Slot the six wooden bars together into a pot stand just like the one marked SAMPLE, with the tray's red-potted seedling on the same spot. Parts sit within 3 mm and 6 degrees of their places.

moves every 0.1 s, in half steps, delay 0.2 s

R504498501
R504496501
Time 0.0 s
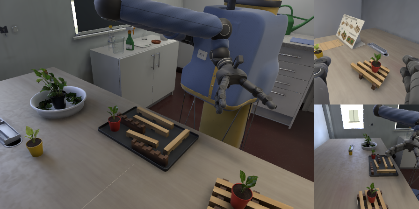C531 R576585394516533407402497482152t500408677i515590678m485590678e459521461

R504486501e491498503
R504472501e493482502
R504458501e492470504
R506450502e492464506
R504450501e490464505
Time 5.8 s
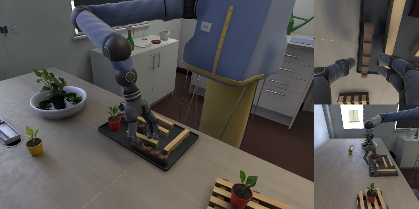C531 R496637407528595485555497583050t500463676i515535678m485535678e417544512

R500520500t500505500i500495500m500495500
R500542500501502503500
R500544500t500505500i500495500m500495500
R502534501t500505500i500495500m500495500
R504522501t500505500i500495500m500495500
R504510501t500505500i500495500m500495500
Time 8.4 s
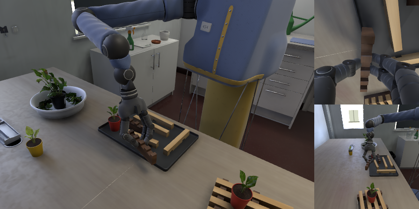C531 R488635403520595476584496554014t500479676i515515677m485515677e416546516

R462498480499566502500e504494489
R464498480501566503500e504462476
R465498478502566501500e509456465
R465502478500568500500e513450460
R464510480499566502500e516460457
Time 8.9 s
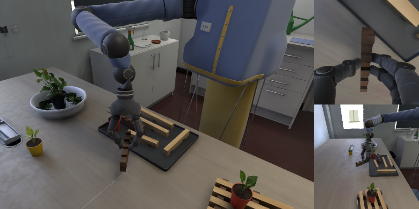C531 R477635398502595469600497495014t500479676i515515677m485515677e417543513

R466526481499560502500e519466454
R471542485502550501500e520488456
R484540491502530501500e513506473
R497532497499512502500
R502514501
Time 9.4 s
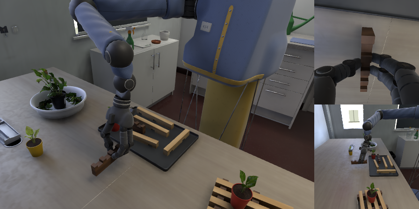C531 R466641392485595474581497441014t500479676i515515677m485515677e421533502

hold
hold
hold
R502506501498498499500
R502514501496498499500
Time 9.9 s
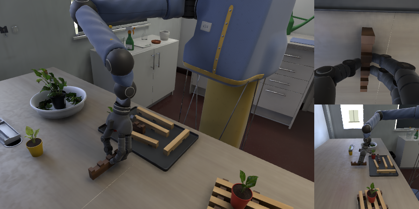C531 R466645392483595474577497437014t500479676i515515677m485515677e422535500

R501512503496498499500
R502508501
R504504499
R504502499
hold
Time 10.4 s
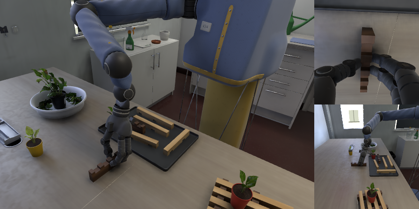C531 R465648392484595472578495438013t500479676i515515677m485515677e421538502

hold
Rt500515494i500488495m500488495
Rt500499500i500499500m500499500
R502498501t500498500i500501500m500501500
R502494501t500498500i500503500m500503500
R502482501t500497500i500504500m500504500
R504464501502498501500t500498500
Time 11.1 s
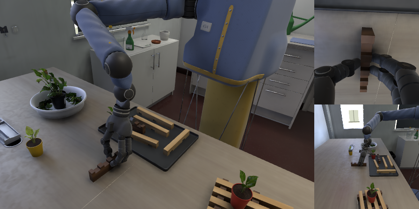C531 R466648392484595472578495438018t500476676i515516678m485516678e421538502

R507438511506492502500i500503500m500503500
R510420526511482506500t500501500i500504500m500504500e496440501
R513432550519462512500i500504500m500504500e498436499
R519458573529446515500e503434499
R520480582533438515500i500502500e513406485
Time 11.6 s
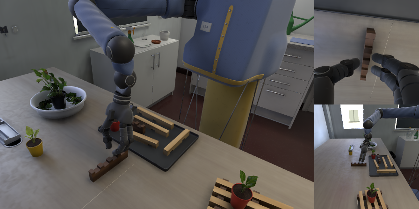C531 R467635396483595475584501446024t500474676i515521678m485521678e420529503

R521496586534436513500e524380478
R519492584534436511500t500499500e534368471
R521498586536436507500e534408473
R519496586537436503500
R518498588537436501500
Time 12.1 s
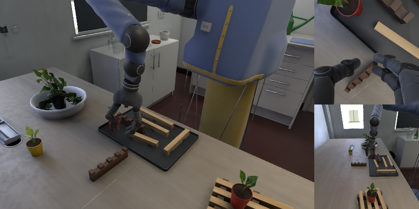C531 R471631419480598493598520505026t500475676i515524678m485524678e425502499

R519500586536436499500e526456479
R522500583537438497500e537440470
R521506580535442496500e530462472
R517516571532448493500e518492476
R511526545521466494500e506516481
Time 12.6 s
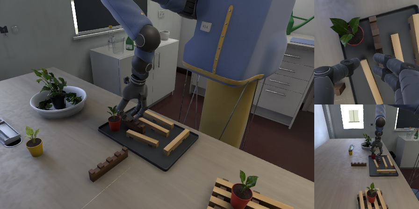C531 R476632443478597513577508564027t500474676i515524678m485524678e432487494

R504530520511486497500
R502518507504496499500
R504504501
hold
hold
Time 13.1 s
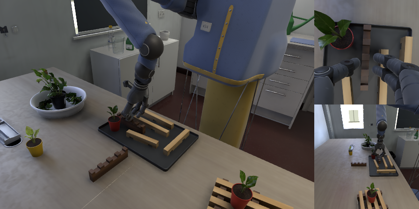C531 R478638451478595521561497579027t500474676i515524678m485524678e434489489

R501518498499500502500
R499536497
R500538500
R502530501
R504518499
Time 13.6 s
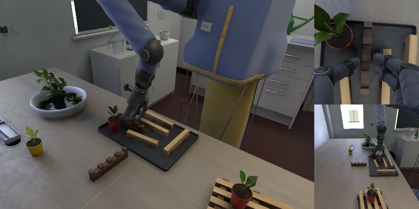C531 R477643451477595521561497579027t500474676i515524678m485524678e434492487

R505508497
hold
hold
hold
R499498502t500503500i500496500m500496500
hold
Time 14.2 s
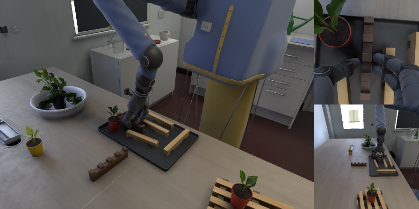C531 R478647451477595521561497579027t500474676i515524678m485524678e434496486

Ri500496500m500496500
Rt500503501i500496500m500496500
Rt500503501i500496500m500496500
Rt500504500i500496500m500496500
Rt500505498i500497499m500497499
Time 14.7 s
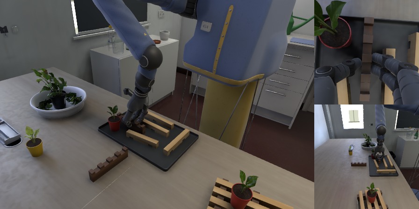C531 R477647451477595521561497579019t500478676i515519678m485519678e434496486

Rt500516493i500488495m500488495
Rt500527487i500480491m500480491
Rt500529485i500477490m500477490
R502494501t500529485i500477490m500477490
R502482501
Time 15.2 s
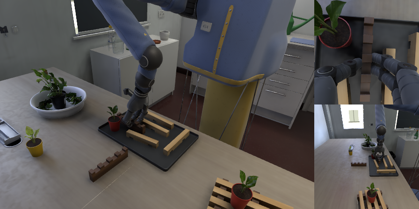C531 R477647451477595521561497579014t500481676i515517677m485517677e434496486

R504466499t500528486
R504440499e503452518
R503418499e505436525
R503406499e505432531
R501404498e506432533
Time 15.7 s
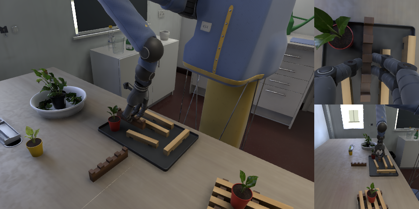C531 R477638451477595521561497579014t500481675i515517677m485517677e434491488

R497404491500492500500e510430535
R490408480500480500500
R475430460502458501500
R461458444502440501500
R454480433502432501500e506480506
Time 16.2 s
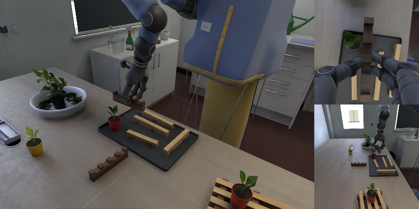C531 R475613448475595518552498585014t500481675i515517677m485517677e437470497

R452492432500432500500e501488509
R454496433499430502500
R454498435497430501500
R452498434497430501500
R452500434497430501500e479510531
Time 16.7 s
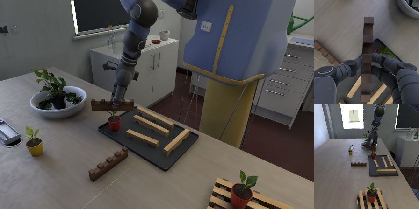C531 R462609430469595502490495599014t500481675i515517677m485517677e439464500

R452504434497430501500e478514529
R453512437497432501500e472526529
R462536448497444501500e454568525
R472560462497460501500e451590514
R485572481497478501500e461588502
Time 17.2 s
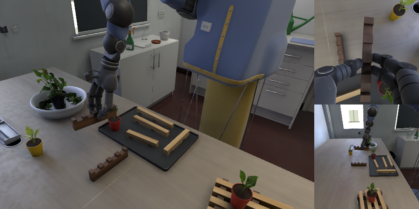C531 R449612412474595483433495574014t500481675i515517677m485517677e434467507

R498572493497492501500e463592503
R504570501e472588497
R504568501
R504566501
R504564501
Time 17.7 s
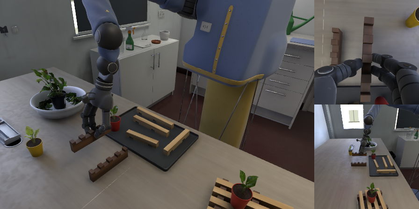C531 R446631408476595479423495564014t500481675i515517677m485517677e424489507

R502552501
R502534501
R504516501
hold
R502496501
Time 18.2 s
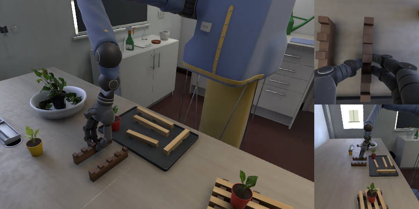C531 R446645408476595479423495564014t500481675i515517677m485517677e423501504

hold
hold
hold
R501504498501500503500
R501510498505502504500
R503512499
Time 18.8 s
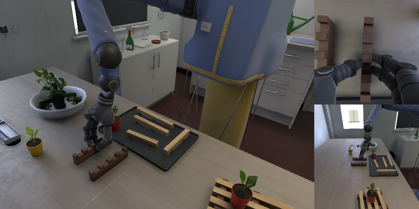C531 R445646408476595479423495564014t500481675i515517677m485517677e422501504

R503508499
hold
R502500501
hold
hold
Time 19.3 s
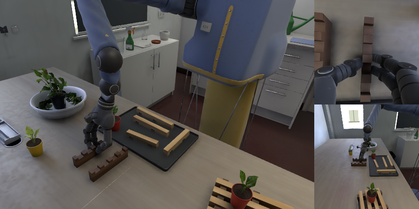C531 R445648408475595481424493564014t500481675i515517677m485517677e424503501

Rt500521491i500482493m500482493
R502496501t500507498i500494498m500494498
R502494501t500499500i500501500m500501500
R502490501t500498500i500502500m500502500
R504478499t500497500i500503500m500503500
R504464499t500497500i500504500m500504500
R503438499t500487500i500513500m500513500e502460513
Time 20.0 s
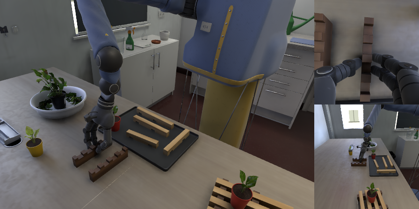C531 R445647408475595481424492564019t500478676i515519678m485519678e424503501

R503414499t500486500i500516500m500516500e505444518
R504402499t500488500i500513500e505438523
R506402502501502498500e503444528
R518406516499514491500e497452541
R537416535495530484500e492462552
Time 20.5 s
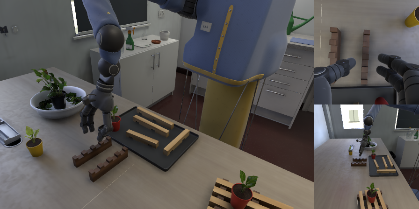C531 R446627408475595481424493564049t500464676i515535678m485535678e425490505

R554444553493546475500
R569474566493556468500
R574494570496562465500
R576500571499564464500e470530560
R575500573501564465500
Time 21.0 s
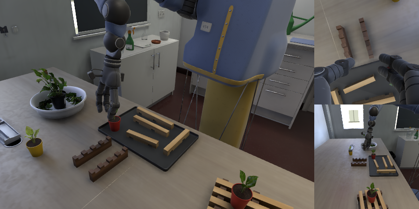C531 R459612421487597481453511588051t500463676i515536678m485536678e421482520

R577498573505564466500
R577500573507564464500e477536560
R575502573509564465500
R575506573511562466500
R574514570515560467500
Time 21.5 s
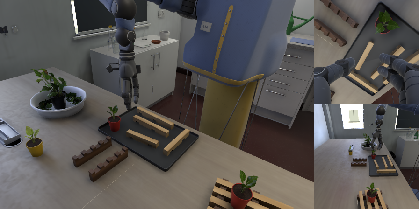C531 R479612440508598484516515598051t500463676i515536678m485536678e415490536

R559538557513548473500e483558541
R542560539510534482500e484562524
R525572521506518489500e489564507
R512574508504506495500e489558501
R503572503e493556496
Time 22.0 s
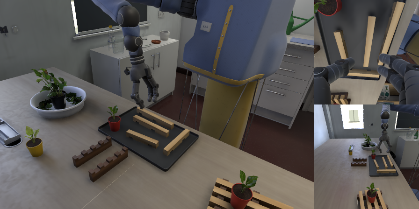C531 R494622455523596485558498581051t500463676i515536678m485536678e410503547

R502566501e496554494
R504552501e497542497
R504536501e498530499
R502518501e499518504
Re497506510
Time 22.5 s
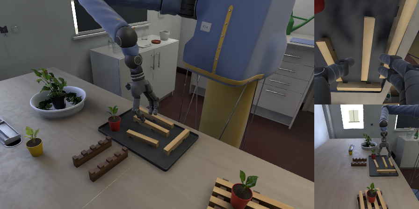C531 R495640455525596486559496581051t500463676i515536678m485536678e409517544

hold
hold
R504518501500502500500t500504500i500496500m500496500
R504534501i500495500m500495500
R502536501t500504500
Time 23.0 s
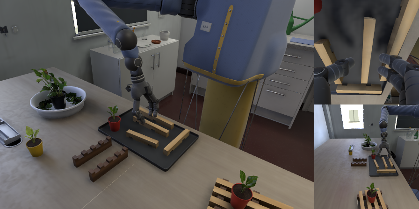C531 R495642455525596486559497581051t500463676i515536678m485536678e409519544

R500528500497500501500t500504500i500495500m500496500
R502516501t500504500i500495500m500496500e497510501
R504506501t500504500m500496500
R503500499t500504500i500495500m500496500
Rt500504500i500495500m500496500
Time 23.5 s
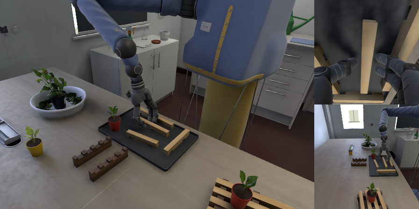C531 R495650456524596485560497580038t500469676i515529678m485530678e409525543

Rt500504500m500496500
Rt500504500i500495500m500496500
Rt500504500i500495500m500496500
Rt500504500m500496500
Rt500504500i500495500m500496500
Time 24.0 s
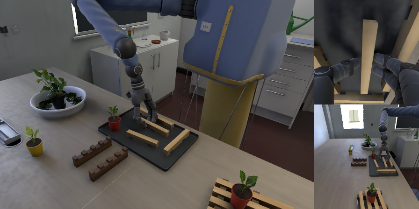C531 R495650456524596485560497580026t500475676i515523678m485524678e409525543

Rt500504500i500495500m500496500
Rt500499500i500501500m500496500
Rt500501500i500499500m500501500
R503496499t500512496i500491497m500493498
R503484499t500524490i500481493m500484494
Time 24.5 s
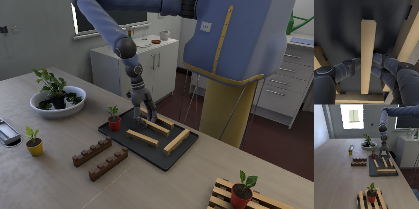C531 R495650456524596485560497580020t500477677i515520678m485520678e409524543

R503464499t500531485i500475489m500476490
R504436499t500529485
R504414499i500475489m500476490
R504402499e502430520
R501400496e507428517
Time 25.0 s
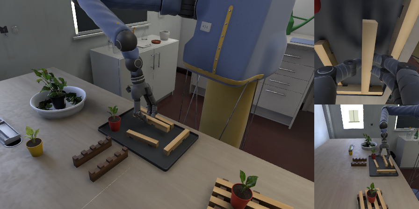C531 R495640456524596485560498580016t500481676i515518678m485519678e409520544

R495400488e510432516
R486406472e508442513
R464432442e508460494
R446462413501502498500e509480473
R436484400e510494457
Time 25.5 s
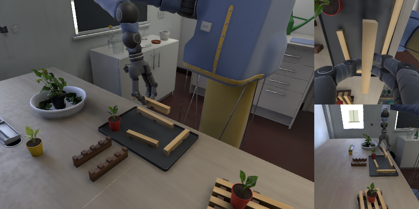C531 R492614451524596485560498580015t500481676i515518678m485519678e411501548

R432494396500504500500e510500449
R432500396499504502500e509504444
R434498397e510508442
R432498396497504501500e513508439
R434504399e516506436
